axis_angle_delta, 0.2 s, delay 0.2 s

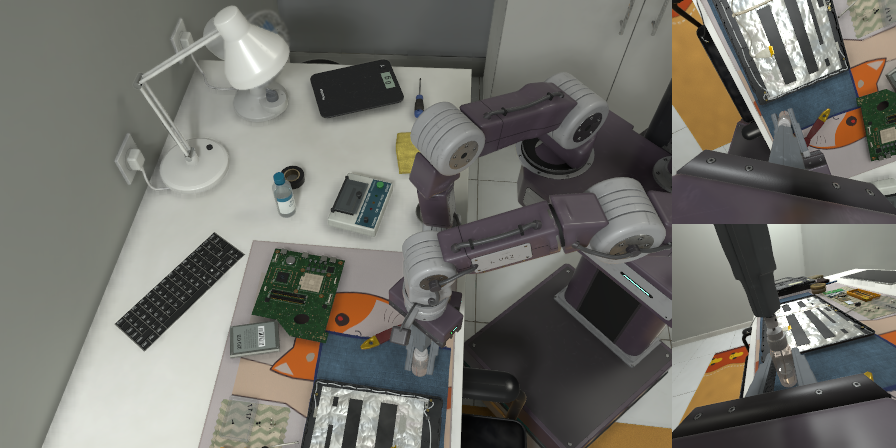R 505 -65 42, 71 59 -37, 64 -77 0, 28. L 500 -69 135, 0 0 -100, 14 -99 0, 0. Camera 810 236 1109, -29 -50 -82, -80 59 -8

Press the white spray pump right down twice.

right position: 0.0 0.0 -0.1; rotation: -0.46 0.89 0.03 0.2; gripper: 2.2
left position: -0.1 0.0 -2.2; rotation: -0.33 0.94 0.12 0.1
